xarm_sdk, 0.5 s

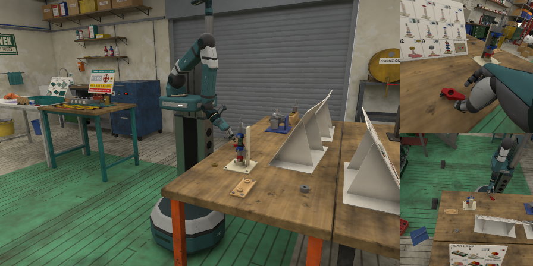R 94 431 51, -38 37 -85, 70 72 0, 27, tips 15 18 125, 15 77 125, 6 43 75. Base. Camera 1346 1147 471, -77 -58 -26, -60 80 -2
arm.set_servo_cartesian([93.7, 431.2, 51.4, 180.0, -32.0, 135.8])
arm.set_gripper_position(242)
arm.move_thumb(15.3, 17.7, 124.7)
arm.move_index(15.3, 76.7, 125.3)
arm.move_middle(6.2, 43.4, 74.5)
base.move(0.0, 0.0, 0.0)

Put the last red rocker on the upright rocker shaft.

arm.set_servo_cartesian([72.3, 458.7, 20.7, 180.1, -32.0, 138.9])
arm.set_gripper_position(241)
arm.move_thumb(15.4, 17.9, 124.7)
arm.move_index(15.3, 76.8, 125.3)
arm.move_middle(6.2, 43.3, 74.6)
base.move(-0.2, 0.0, 0.0)
